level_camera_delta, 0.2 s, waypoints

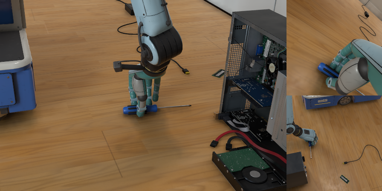R 3 554 960, 0 100 0, -24 0 97, 21, tips 18 37 147, 24 76 149, 4 76 148, -15 71 145, -33 74 130. Camera 573, 1 47 88, 100 -3 0

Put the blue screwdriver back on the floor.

R500500500500500500485t501519494i500490497m500495498r500498499l500500500
